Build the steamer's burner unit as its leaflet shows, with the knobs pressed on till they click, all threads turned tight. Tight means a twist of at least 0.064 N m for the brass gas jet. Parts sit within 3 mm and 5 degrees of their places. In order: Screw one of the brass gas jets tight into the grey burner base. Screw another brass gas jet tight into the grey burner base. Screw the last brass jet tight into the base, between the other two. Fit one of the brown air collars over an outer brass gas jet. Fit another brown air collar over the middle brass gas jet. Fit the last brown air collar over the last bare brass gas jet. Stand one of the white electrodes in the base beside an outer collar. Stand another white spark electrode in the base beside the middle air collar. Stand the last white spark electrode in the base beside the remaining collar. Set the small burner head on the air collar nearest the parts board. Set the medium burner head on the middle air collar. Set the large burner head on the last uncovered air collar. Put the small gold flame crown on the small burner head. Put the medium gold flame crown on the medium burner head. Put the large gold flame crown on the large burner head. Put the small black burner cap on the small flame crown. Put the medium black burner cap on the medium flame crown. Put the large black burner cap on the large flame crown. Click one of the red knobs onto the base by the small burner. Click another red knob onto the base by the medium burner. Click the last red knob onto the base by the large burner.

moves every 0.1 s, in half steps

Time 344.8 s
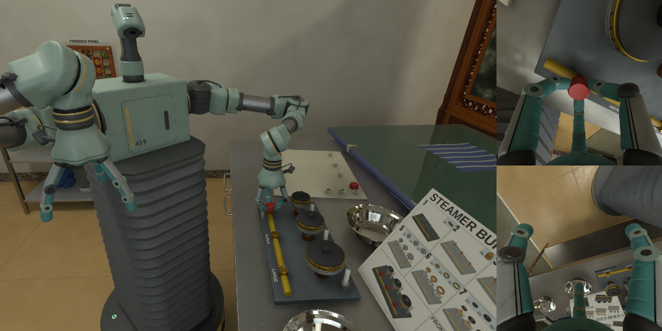C527 R428579372500600500572500570142t500418647i571541647m429541647e366545350 L523643461501600500592499460027t500522645i520489645m483489644e547576526

Li460522467m537522468
hold
L501516502
L501502502i462524468m536522470
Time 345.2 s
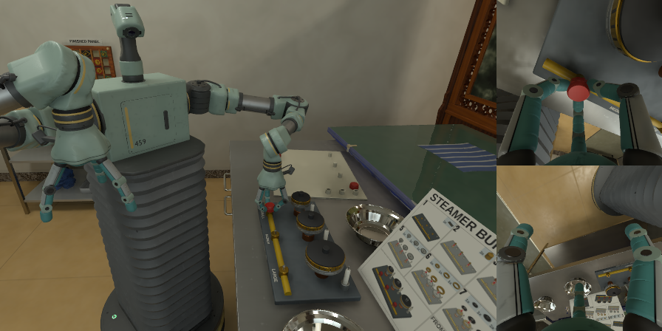C527 R428579371500600500572500570142t500418647i571541647m429541647e366545350 L523644461501600500592499460026t500521644i519487644m484489643e547577526

L499490503
L499482503
L499482503
hold
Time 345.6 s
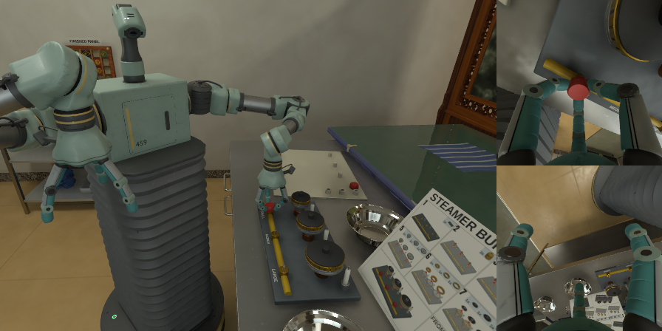C527 R428579371500600501572500570142t500418647i571541647m429541647e366545350 L523643461500600500592500460027t500521644i519487645m483489644e547576526

L499484503
Li461525466m536522469
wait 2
Lt500483492i477514487m521512487
Lt500499500i500500501m501500500
Lt500501500i501499500m499499500
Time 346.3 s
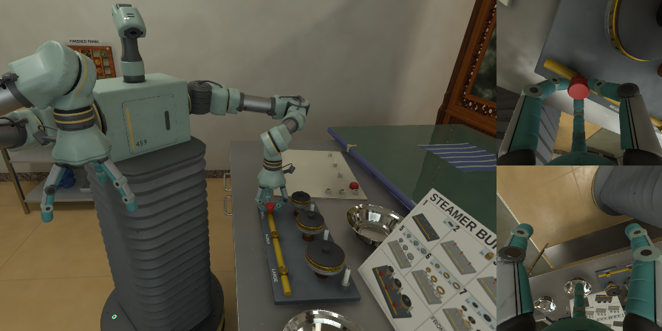C527 R428579371500600500572500570142t500418647i571541647m429541647e366545350 L523642461500600500592500460030t500523645i520486647m482488645e547576527

Lt500502500i502499500m498499500
Lt500503499i502499499m498499499
Li502499499
hold
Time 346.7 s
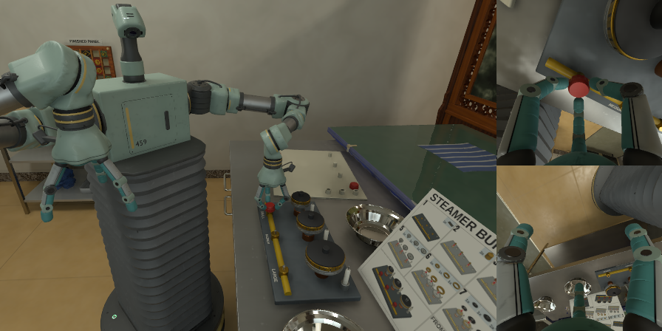C527 R428579371500600500572500570142t500418647i571541647m429541647e366545350 L523641461500600500592500460036t500526645i523485645m479487644e547575527

Lt500502501i502499500m497499501
L498484501t500503502i503500501m496498502
L498460501t500503502i503500501m495498502
L507442523t500503501i503500501
L521438563
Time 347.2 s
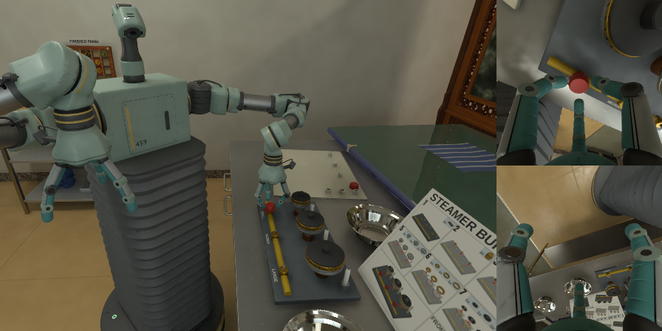C527 R428579371500600500572500570142t500418647i571541647m429541647e366545350 L523637461500600500592500460043t500529647i525485646m475485646e547573527

L533452608m498499500
L543474639
L545494658
L544504665
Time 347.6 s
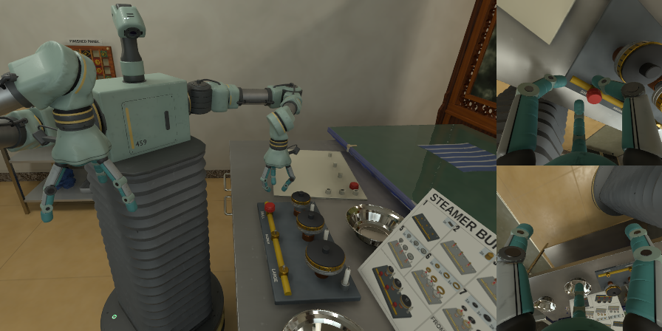C527 R428579372500600500572500570142t500418647i571541647m429541647e366545350 L529632479500600500592500460045t500531647i526485647m473484646e542568549

L539508667
L533510668
L528510668
L523510671e379476628
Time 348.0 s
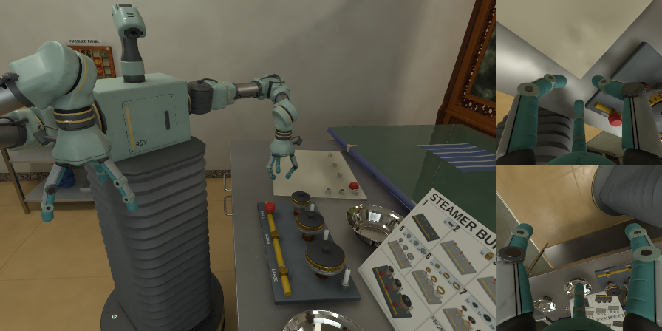C527 R428579372500600500572500570142t500418647i571541647m429541647e366545350 L536634505500600500592500460045t500531647i526485647m473484646e526564575

L518510670
L514510670
L510510672
L507510671e378474569
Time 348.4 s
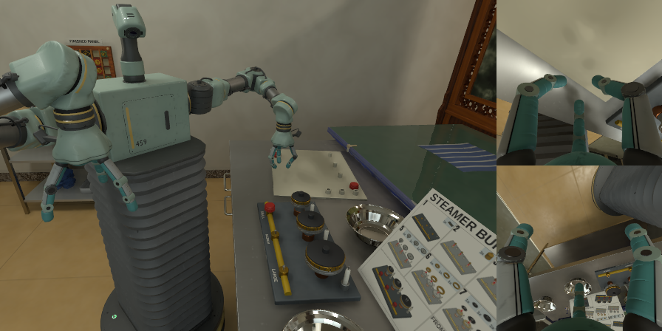C527 R428579372500600500572500570142t500418647i571541647m429541647e366545350 L539636528500600499592500460045t500531647i526485647m473484646e505560592

L506510672e383476557
L506510672e393480546
L505510670e408482534
L504510664e425486524
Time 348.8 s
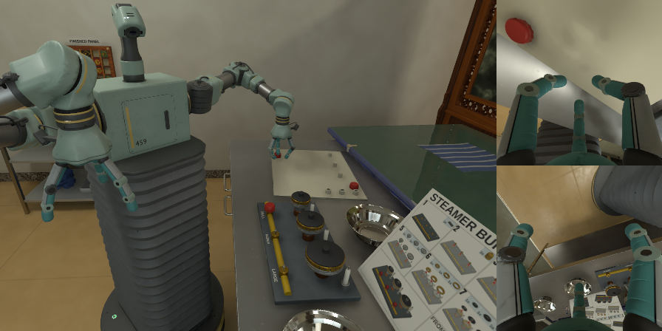C527 R428579372500600500572500570142t500418647i571541647m429541647e366544350 L540638558500600499592500460045t500531647i526485647m473484646e488557600

L504510649e441488516
L501508630e459494511
L503504605
L500502580
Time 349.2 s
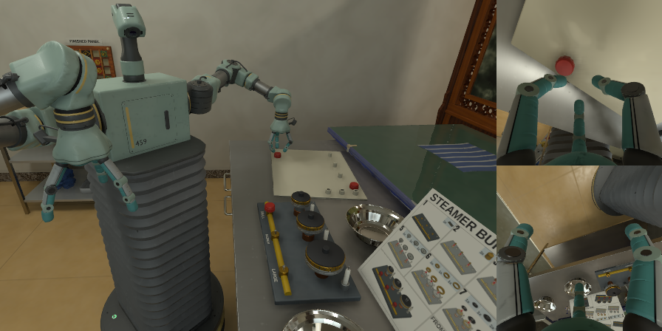C527 R428579372500600500572500570142t500418647i571541647m429541647e366545350 L541640580500600499592500460045t500531647i526485647m473484646e479555602

L501500553
L498500529
hold
L498498505
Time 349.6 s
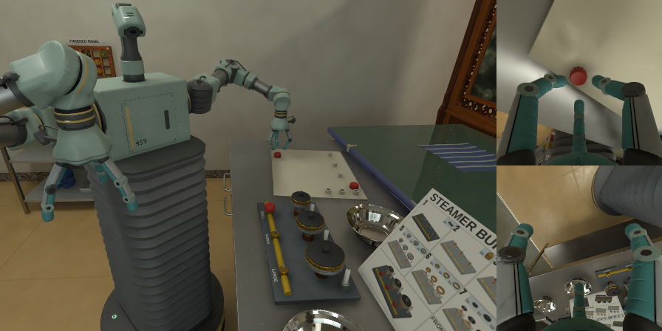C527 R428579372500600500572500570142t500418647i571541647m429541647e366545350 L542640586500600500592500460045t500531647i526485647m473484646e478555603

hold
hold
hold
L498520501
L497542499
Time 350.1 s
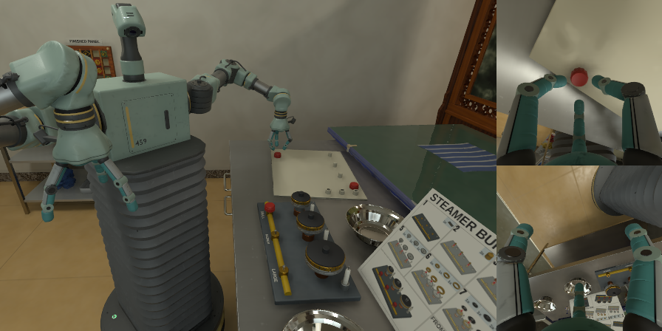C527 R428579372500600500572500570142t500418647i571541647m429541647e366545350 L542641587500600500592500460045t500531647i526485647m473484646e478555603

L497556499
L497552499
L498534501e506520499
L498518501e506518499
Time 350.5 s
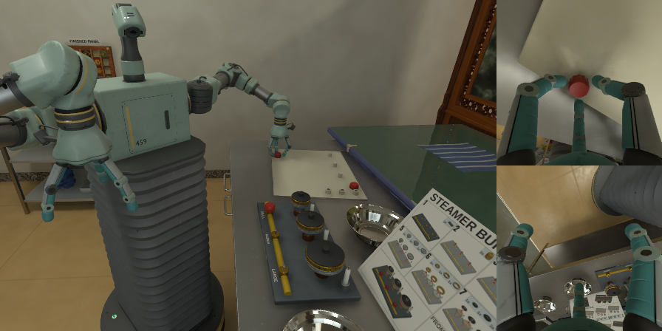C527 R428579372500600500572500570142t500418647i571541647m429541647e366545350 L542649586500600500592500460045t500531647i526485647m473484646e480559602

hold
hold
hold
hold
Lt500496500i496502500m503502500
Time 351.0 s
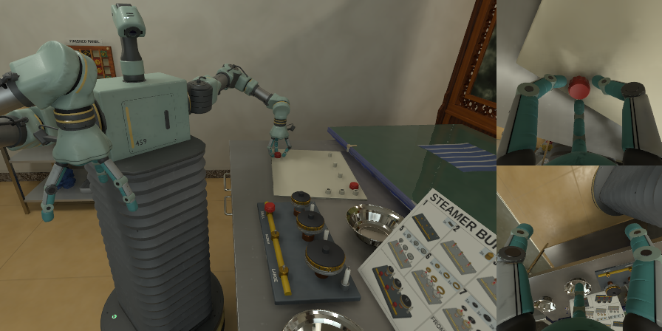C527 R428579372500600500572500570142t500418647i571541647m429541647e366545350 L542650587500600500592500460045t500531647i526485647m473484646e480560602

Lt500489500i491506500m510506500
Lt500492500i493504500m507504500
Lt500491497i488507495m512507496
Lt500479489i473516483m526515484
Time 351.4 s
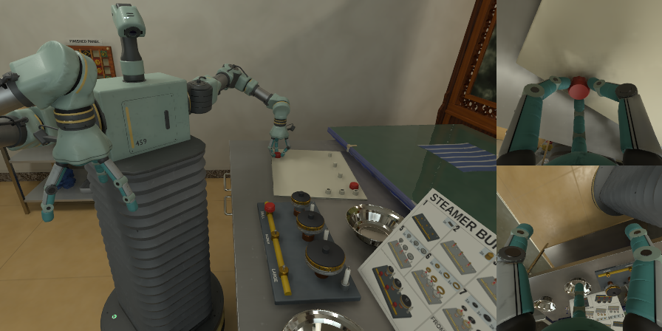C527 R428579372500600500572500570142t500418647i571541647m429541647e366545350 L542650587500600500592500460030t500523646i520488646m479488646e480560602

Lt500468479i461523467m539522468
L497492499t500466478i460523465m540523465
L497470499
L496446491m539525466
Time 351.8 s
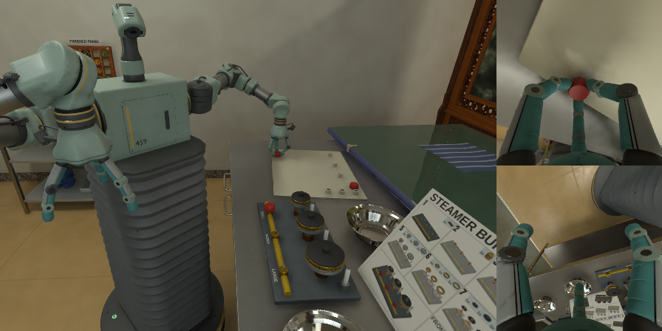C527 R428579372500600500572500570142t500418647i571541647m429541647e366545350 L542648586500600500592500460027t500521645i519489645m481487645e480560603

L493430457t500468480
L488428413e503470496
L483442371e524482491
L480458348e542498487
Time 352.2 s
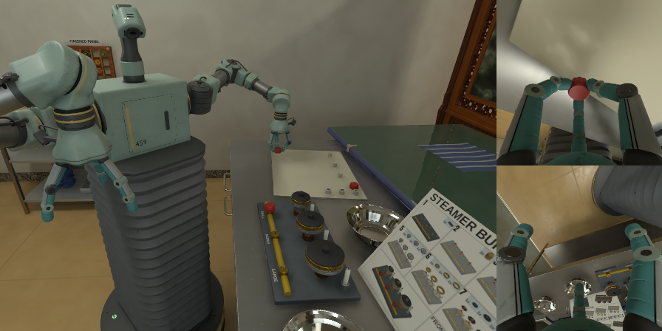C527 R428579372500600500572500570142t500418647i571541647m429541647e366545350 L540638573500600500592500460027t500521645i518489645m481488645e480555602

L478470336e560506483
L478474331e580514473
L477478329e595522467
L477478329
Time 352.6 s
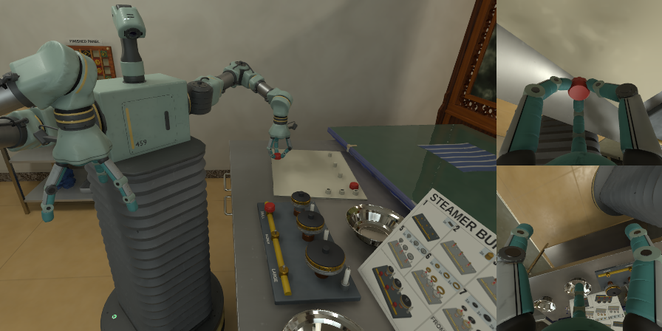C527 R428579372500600500572500570142t500418647i571541647m429541647e366545350 L537635547500600500592500460027t500521645i518489645m481488645e490556599

L477478329
L477478329
L476478328
L476478328
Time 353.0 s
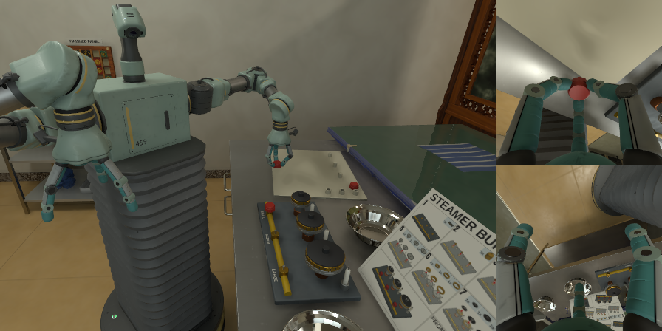C527 R428579372500600500572500570142t500418647i571541647m429541647e366545350 L534632524500600500592500460027t500521645i518489645m481488645e510560589

L477480329
L477480329
L477478329
L475478330e613520321
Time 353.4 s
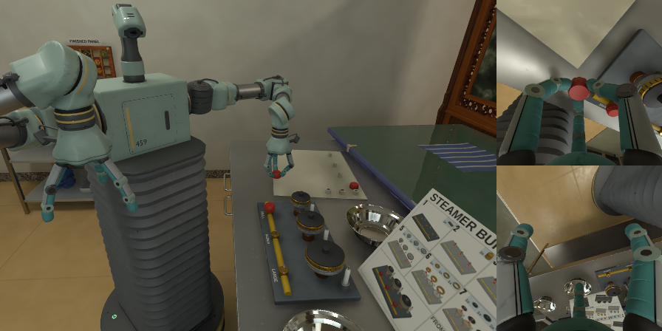C527 R428579372500600500572500570142t500418647i571541647m429541647e366545350 L531629494500600500592500460027t500521645i518489645m481488645e532566567

L475478335i461522466m538526466
L477480343
L479480362
L482484382
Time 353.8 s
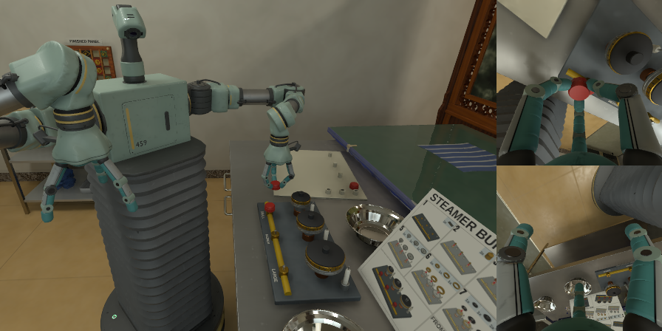C527 R428579371500600500572500570142t500418647i571541647m429541647e366545350 L528626470500600500592500460027t500521645i518489645m480488645e545567540

L486486409
L491490434
L495492461
L497496479
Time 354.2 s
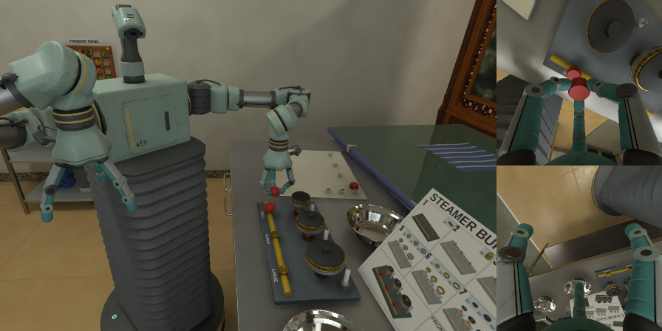C527 R428579371500600500572500570142t500418647i571541647m429541647e366545350 L526625459500600500592500460027t500521645i518489645m480488645e548568526

hold
hold
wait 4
L497498504
hold
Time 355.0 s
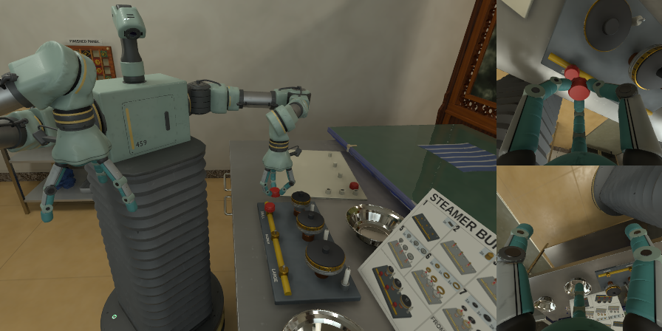C527 R428579371500600500572500570142t500418647i571541647m429541647e366545350 L526625458500600500592500460027t500521645i518489645m480488645e548568525

hold
L499498503
hold
hold
B502499495
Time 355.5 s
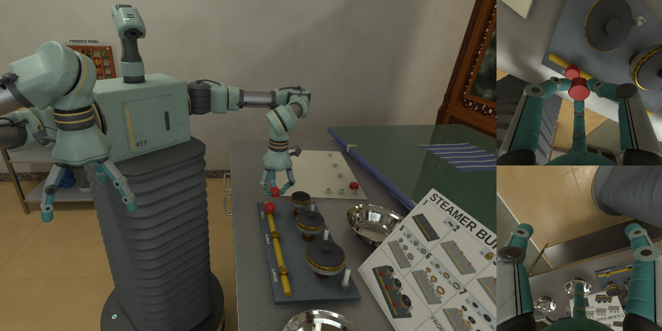C527 R428579371500600500572500570142t500418647i571541647m429541647e366545350 L526625459500600500592500460027t500521645i518489645m480488645e548568526

B509498481
B517496462
B522495450
Li462523467m539525465 B522494449
